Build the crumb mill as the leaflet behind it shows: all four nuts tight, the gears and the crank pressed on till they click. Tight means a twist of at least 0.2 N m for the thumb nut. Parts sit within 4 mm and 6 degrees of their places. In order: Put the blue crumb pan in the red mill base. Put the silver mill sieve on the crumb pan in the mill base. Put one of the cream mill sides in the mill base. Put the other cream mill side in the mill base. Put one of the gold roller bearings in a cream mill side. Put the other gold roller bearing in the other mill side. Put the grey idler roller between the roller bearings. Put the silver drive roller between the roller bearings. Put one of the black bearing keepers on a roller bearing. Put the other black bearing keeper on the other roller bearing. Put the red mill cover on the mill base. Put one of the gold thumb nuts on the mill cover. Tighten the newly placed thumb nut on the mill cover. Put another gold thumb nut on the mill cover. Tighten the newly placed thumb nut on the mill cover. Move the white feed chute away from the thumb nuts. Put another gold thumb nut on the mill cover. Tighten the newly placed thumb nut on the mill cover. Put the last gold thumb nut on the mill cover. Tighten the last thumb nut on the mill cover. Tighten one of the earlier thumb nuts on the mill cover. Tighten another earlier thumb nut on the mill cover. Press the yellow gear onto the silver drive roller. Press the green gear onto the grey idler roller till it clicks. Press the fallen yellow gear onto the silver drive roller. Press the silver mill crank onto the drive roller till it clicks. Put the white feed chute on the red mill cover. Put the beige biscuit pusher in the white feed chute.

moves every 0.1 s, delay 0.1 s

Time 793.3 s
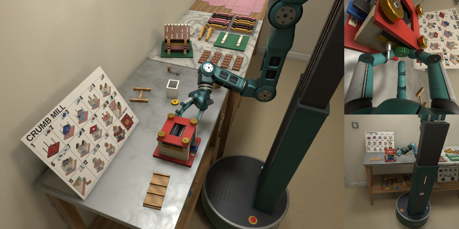C543 R510687444429542444430458557025t500472652i522512652m492504646e602670473

Rt500518492i478488488m507496495
Rt500520491i476486486m507496495
Rt500521490i475486485m506497496
R500500500i475486485
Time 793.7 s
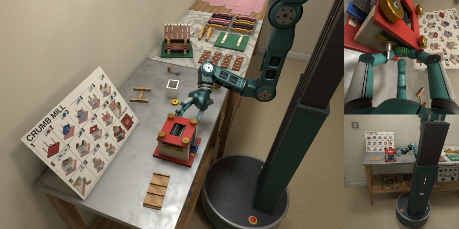C543 R510687443429542444430458557018t500473652i521512652m500500641e602670473

R499500498t500521491i475486485m501499500
R499500498
Rt500515494i481490491m493504505
Rt500508497i489494495m487507507
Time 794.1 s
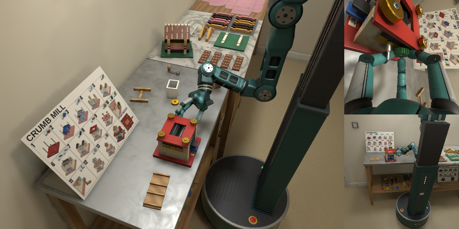C543 R510687443429542444430458557018t500473652i521512651m500500641e602670473

hold
Rt500509497m493504504
Ri488494495m498501501
R500500499
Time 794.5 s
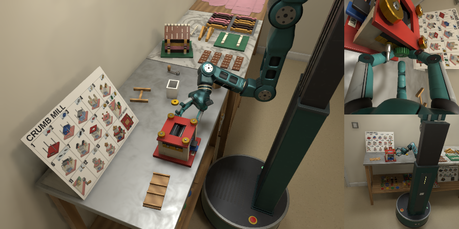C543 R510687443429542444430458557027t500472652i521512652m490506648e602670473

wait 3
Rt500505499i494497498
Rt500501500i499500500
Rt500499500i501500500m499501500
Rt500499500i501501500
Rt500498499i502501499m497502500
Rt500497500i502501500
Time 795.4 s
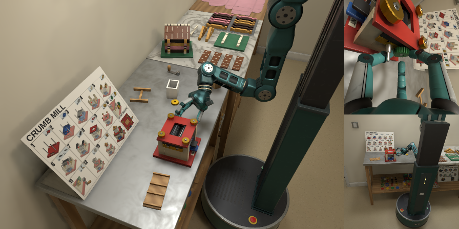C543 R510687443429542444430458557030t500470652i523513652m489507647e602670473

Ri502501500
Rt500499500
Rt500501500i503501501
Rt500502500
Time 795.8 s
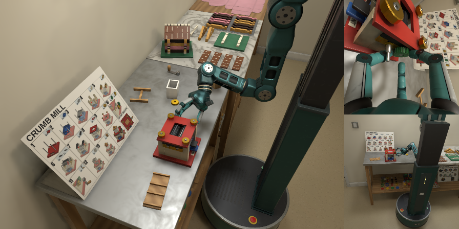C543 R510687443429542444430458557033t500469652i524514651m487508647e602670473

hold
Ri503502501
hold
Rt500498500i506504501m493504502
Ri508504501m488507504
Rt500498500i509505501m488507504
Ri509505502m491505503
Ri509505502
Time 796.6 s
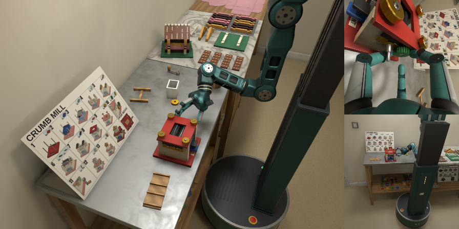C543 R510687443429542444429458557045t500467653i525515651m475515652e602670473

Ri510506503m497502501
Ri511506503
hold
Ri512507503
hold
Ri512507503
R500499502i513507503
R502498509i513508503
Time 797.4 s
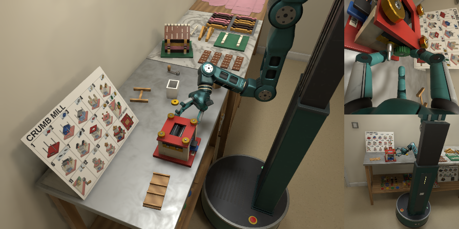C543 R510688443429543444429458557048t500467652i527515652m472516652e602670473

R505498518i513507502
R509499524
R508500520i495497499
Ri491495498
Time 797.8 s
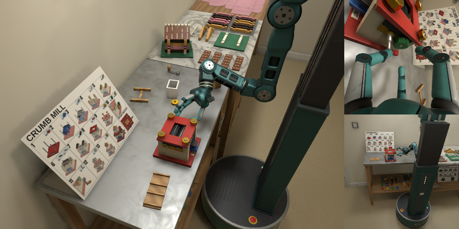C543 R513687452429542443430458557057t500467652i538522654m472516652e602670472

R500501501i491495498
Ri495497499
hold
R500498501
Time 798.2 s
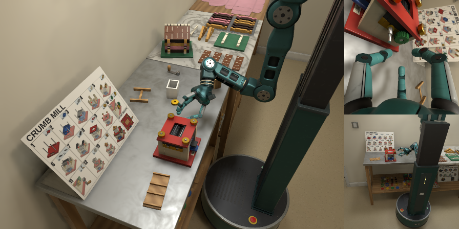C543 R513687452429542444430458557050t500467652i530517653m472516652e602670472

R500493501e500493500
R500486500e500485500
R500480500e500480500
R501475500e499479500
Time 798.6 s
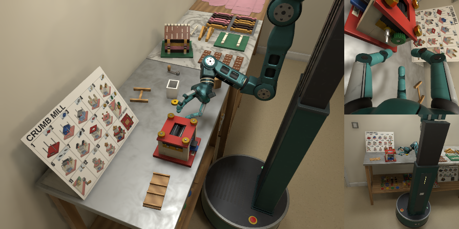C543 R513683452429542444430458557050t500467652i529517653m472516652e602665472

R500474500e499479500
R500477500e499479500
R500479500e500479500
R500480500e500479500
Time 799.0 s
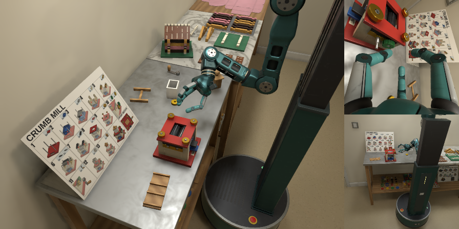C543 R513672452429542444430458557050t500467652i529517653m472516652e602655472

R500480500e500479500
R500480500e500479500
R500479500e500479500
R500480500e500479500
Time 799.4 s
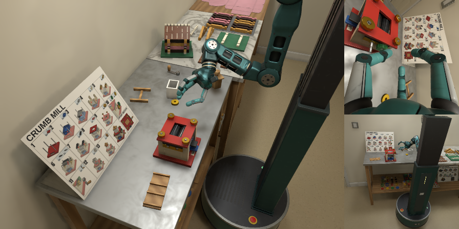C543 R513662452429542444430458557050t500467652i529517653m472516652e602646472

R500484500e501479500
R500491500e501484499
hold
hold
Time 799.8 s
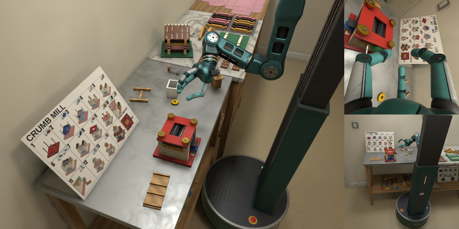C543 R513657452429542444430458557050t500467652i529517653m472516652e602640472

R500499500
hold
hold
R498507506505500500500t500502499i498499499m502499499
